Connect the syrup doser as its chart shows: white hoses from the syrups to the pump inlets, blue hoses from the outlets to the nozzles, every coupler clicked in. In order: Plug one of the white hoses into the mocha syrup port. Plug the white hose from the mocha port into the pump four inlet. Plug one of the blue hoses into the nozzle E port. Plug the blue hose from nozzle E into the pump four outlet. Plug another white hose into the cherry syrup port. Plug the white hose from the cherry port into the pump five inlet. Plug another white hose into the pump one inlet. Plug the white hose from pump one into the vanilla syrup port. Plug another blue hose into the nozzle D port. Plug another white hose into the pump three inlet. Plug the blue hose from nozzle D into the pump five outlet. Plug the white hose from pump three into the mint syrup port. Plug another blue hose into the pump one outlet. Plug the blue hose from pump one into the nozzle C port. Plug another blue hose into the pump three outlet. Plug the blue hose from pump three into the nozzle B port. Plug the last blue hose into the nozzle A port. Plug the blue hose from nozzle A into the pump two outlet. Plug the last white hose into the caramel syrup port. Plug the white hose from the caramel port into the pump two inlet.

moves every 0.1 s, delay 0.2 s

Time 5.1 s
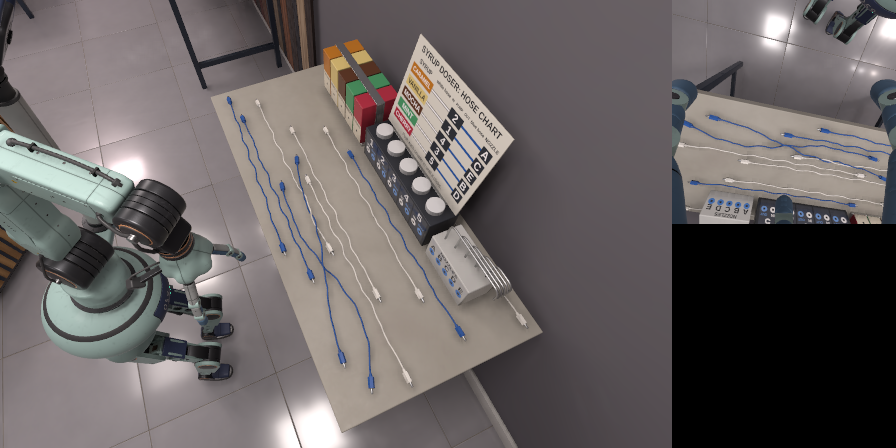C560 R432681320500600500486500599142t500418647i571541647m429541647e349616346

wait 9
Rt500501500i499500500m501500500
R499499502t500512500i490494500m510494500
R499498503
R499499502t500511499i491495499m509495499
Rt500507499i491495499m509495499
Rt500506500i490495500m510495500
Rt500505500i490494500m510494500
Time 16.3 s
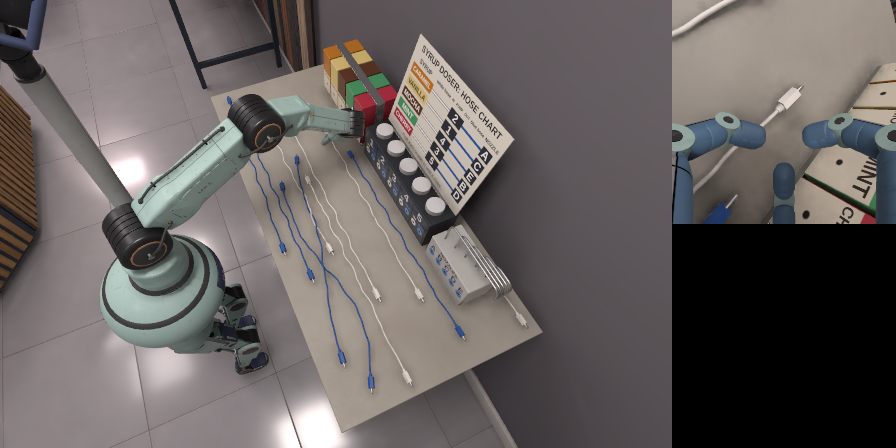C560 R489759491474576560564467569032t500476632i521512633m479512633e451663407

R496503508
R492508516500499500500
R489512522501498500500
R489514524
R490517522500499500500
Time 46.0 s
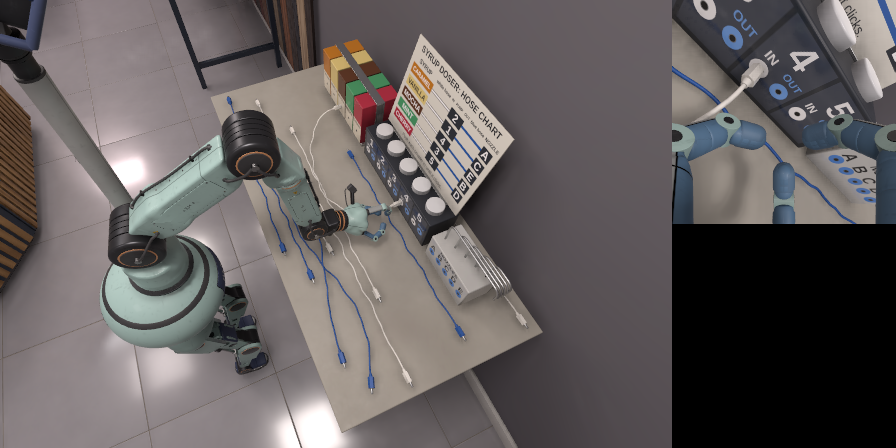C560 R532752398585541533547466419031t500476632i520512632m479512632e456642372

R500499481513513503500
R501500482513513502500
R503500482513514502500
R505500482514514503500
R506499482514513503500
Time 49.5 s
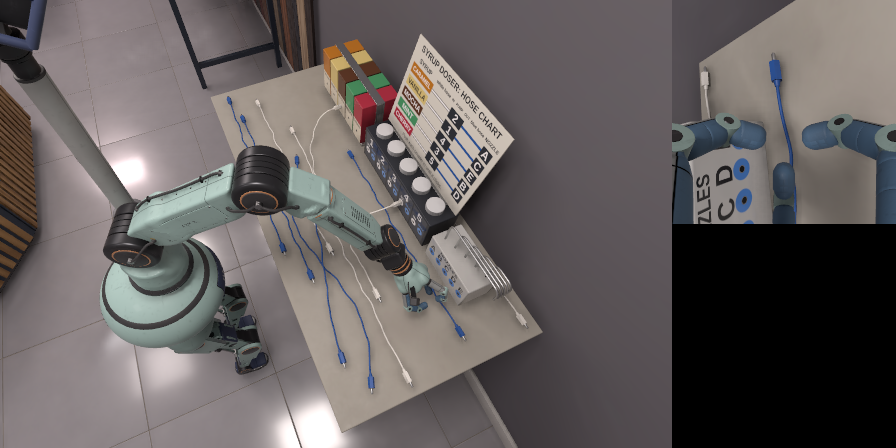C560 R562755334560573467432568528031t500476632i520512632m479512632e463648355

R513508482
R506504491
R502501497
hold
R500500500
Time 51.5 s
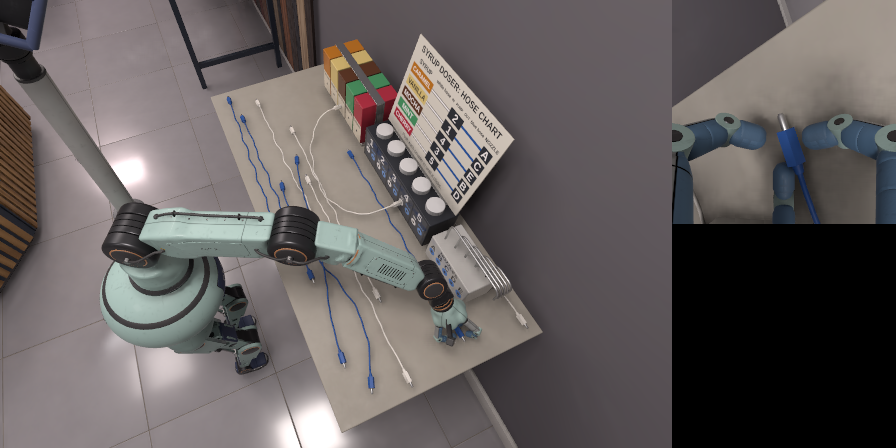C560 R582771318549582470430557542031t500476632i520512632m479512632e475681344

R476500490
R478500491
R483500493
R488499495
R493493498
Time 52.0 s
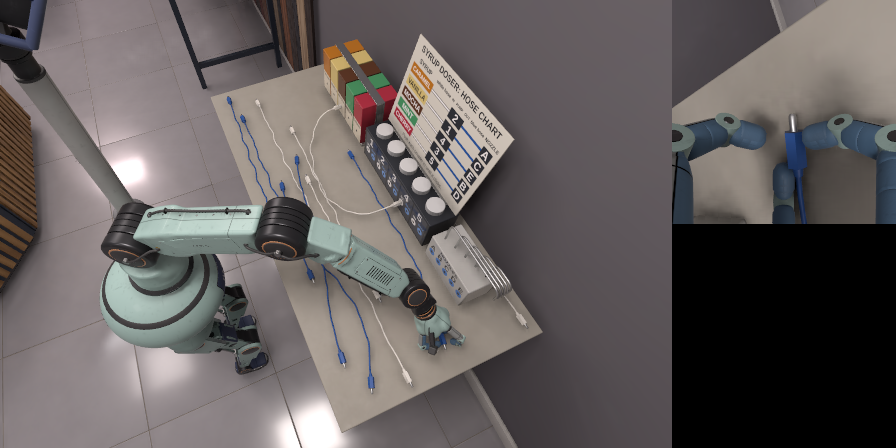C560 R571771312550582470430558542032t500476632i520512632m479512632e472669342

R498485500500499501500
R499480503497497502500
R497481506495494503500
R497487507492491504500
R498493506489489506500
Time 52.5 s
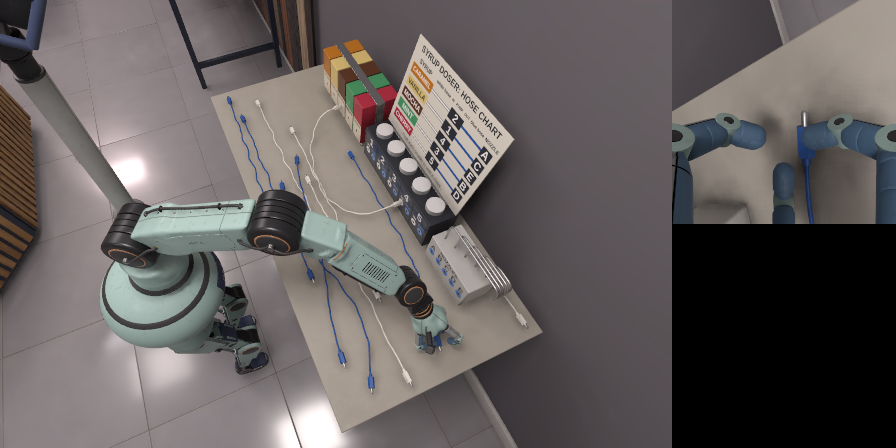C560 R568765312549582470428558538032t500476632i520512632m479512632e469662341

R498498504488488507500
R498499504489487507500
R497500504489488508500
R497500504488488508500
R498500504489488508500
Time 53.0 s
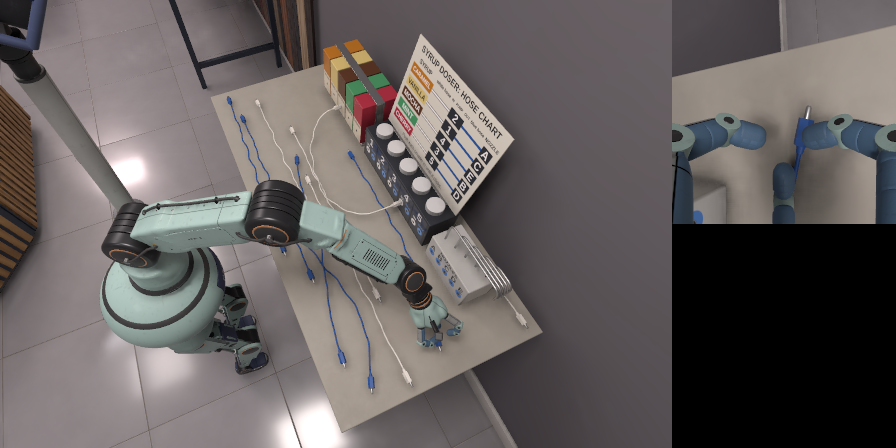C560 R567762315547581465416554510032t500476632i520512632m479512632e468659345

R498499504489488508500
R498499504489488508500
R498499504490488509500
R498500504490488509500
R497500503490488509500
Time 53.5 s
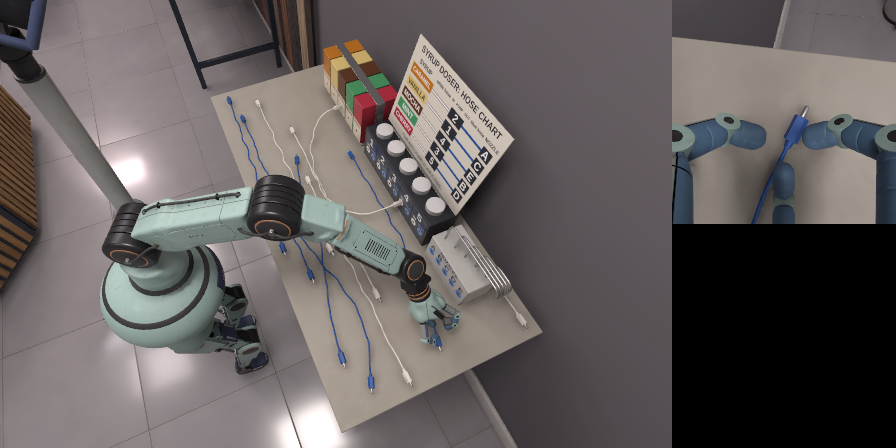C560 R565761317544579458410540480032t500476632i520512632m479512632e468659348

R497500503489488510500
R498499504489488510500
R498499504490488510500
R498499504491488510500
R498499504491489510500
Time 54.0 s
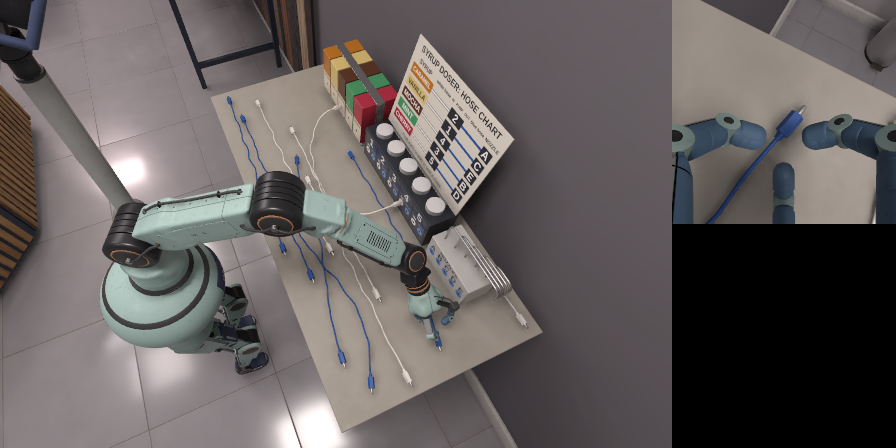C560 R564761318541578452413517453032t500476632i520512632m479512632e469660351

R498499504490489511500
R498499504491489511500
R498499503491489511500
R498499503491488511500
R497499504492488511500
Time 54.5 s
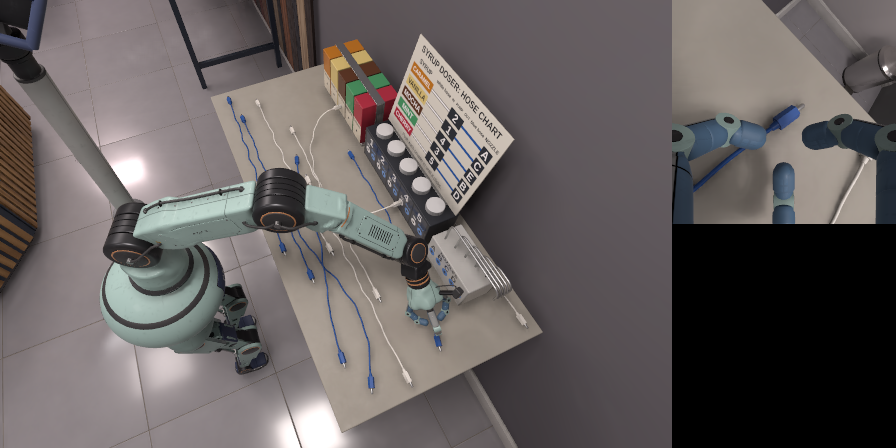C560 R563760320536577447425491435032t500476632i520512632m479512632e469661353

R496499506492490511500
R496498507493491510500
R497499505496495506500
hold
hold
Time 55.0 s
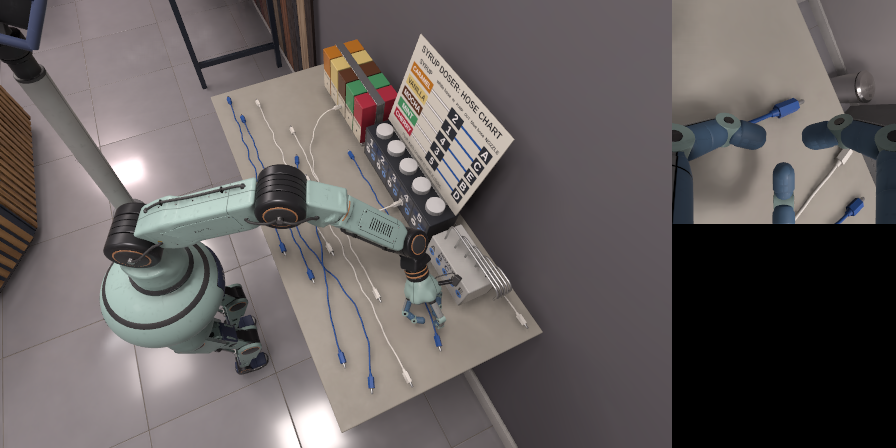C560 R561759323533575443443468425032t500476632i520512632m479512632e470662356

R500500500500500500500
R501501499
R504504493500503500500
R507508486500507500500
R510511481500512500500
R511513478499515500500
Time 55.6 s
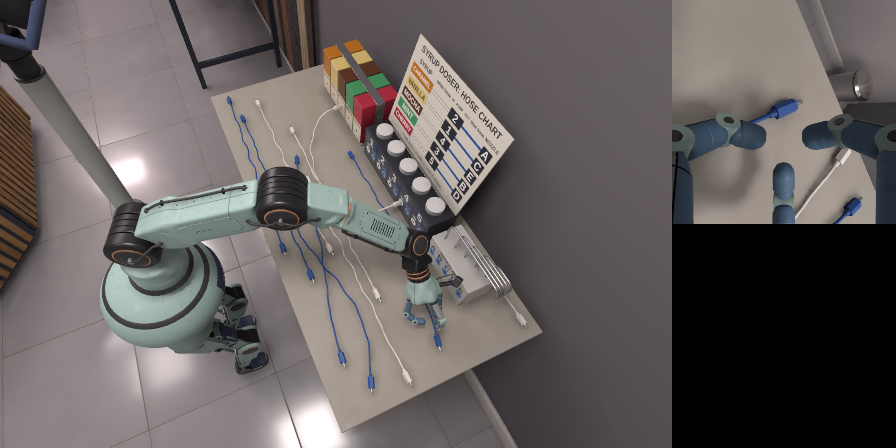C560 R561761321530575442440467427032t500476632i520512632m479512632e470663356

R509516482499511500500
R506518487500505500500
R503516493500502499500
R501514497
R501508500
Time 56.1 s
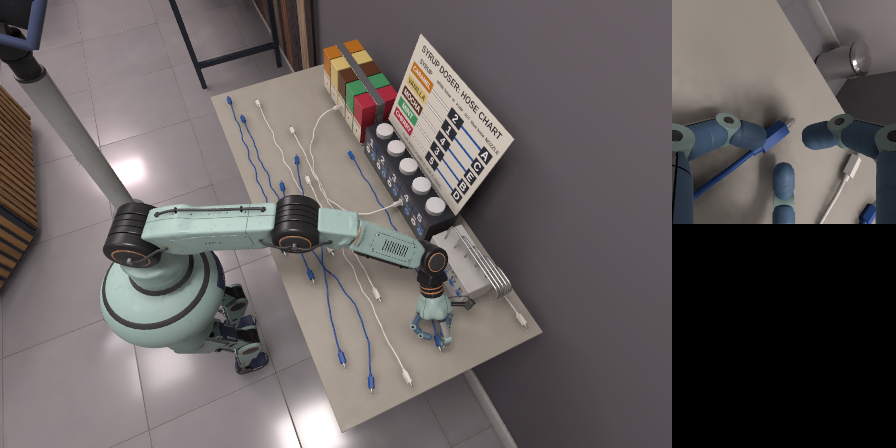C560 R566769312519575437428467438032t500476632i520512632m479512632e475682352

R501504500t500506500i495497500m505497500
R500504500t500512500i490494500m510494500
R500504500i490494500
R500504500t500499500i499499499m501498499
Rt500499498i499499497m502497496
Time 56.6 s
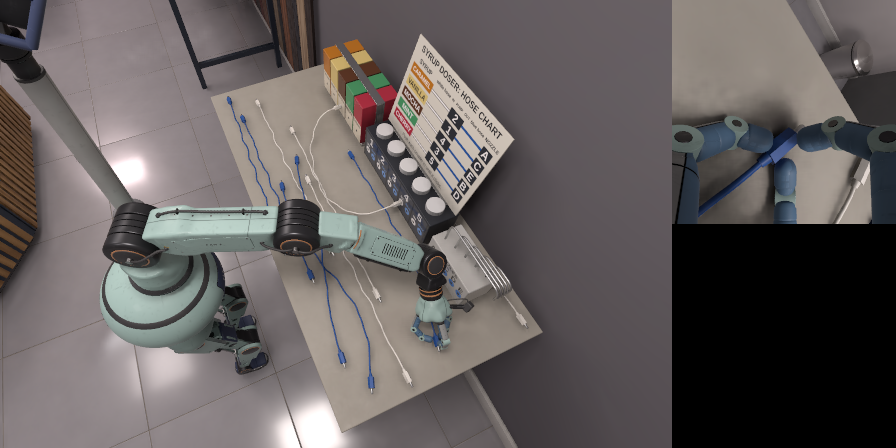C560 R566771312520575437428467439017t500484632i515509633m486510633e476686352

R500503499t500500498i499499497m502495496
Rm502496498
Rt500502500i497498499m503496499
R500500500
R500495500
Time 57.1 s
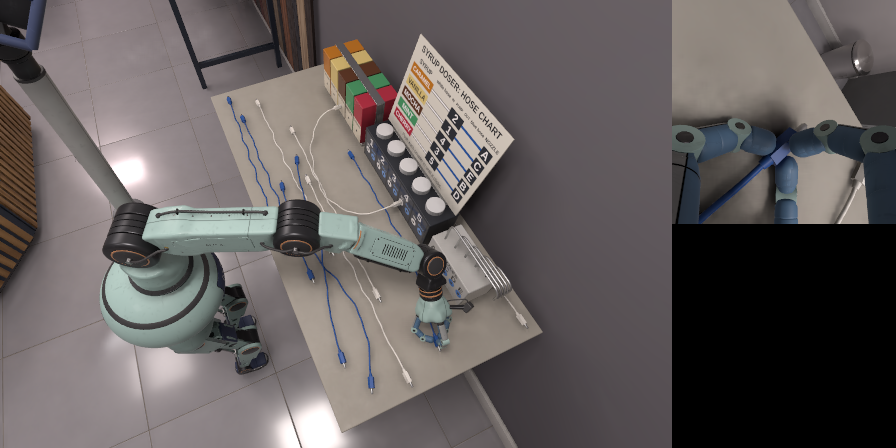C560 R566772312520575437428467439014t500484631i511507630m487510631e476686352

R500489500t500504499i498499500m503495498
R500482500t500503499i500500501m501496499
R500479500t500502499i501501501m500496499
R500479500i502501501
R500482500
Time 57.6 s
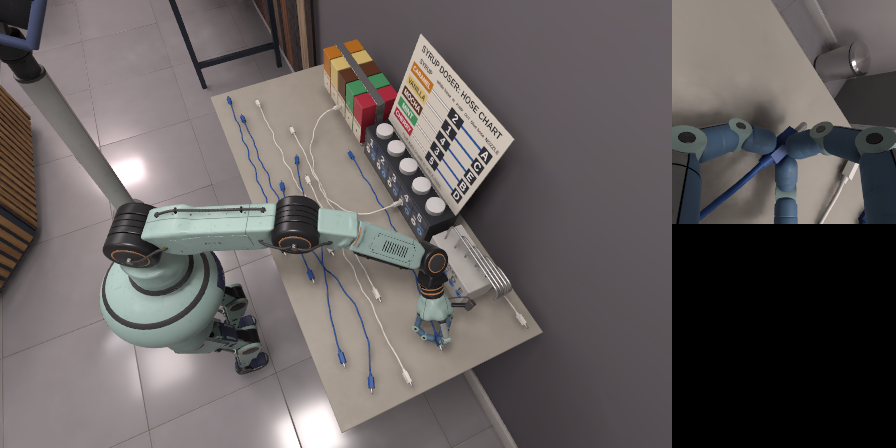C560 R566766312520575437428467439012t500485632i509505630m487509633e475683352

R500489500m502497498
R500496500
hold
hold
R496494506498495500500t500504498i498499499m504496497
